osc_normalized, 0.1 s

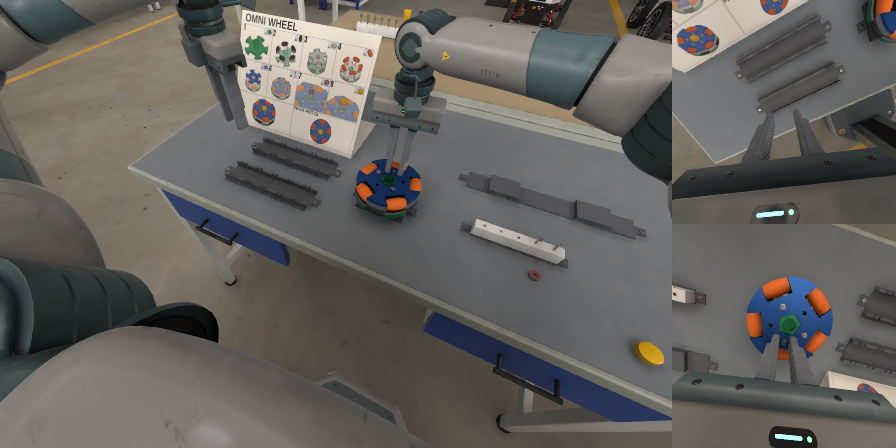R 621 135 93, 0 0 -100, -12 99 0, 18. L 510 475 183, 0 0 -100, -30 -95 0, 35. Base. Camera 122 37 524, 54 27 -80, 45 -89 0

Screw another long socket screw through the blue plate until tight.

[0.000, 0.000, 0.000, -0.001, 0.001, 0.333, 0.72, 0.000, 0.000, 0.000, 0.000, 0.000, 0.000, 0.46, 0.000, 0.000, 0.000]
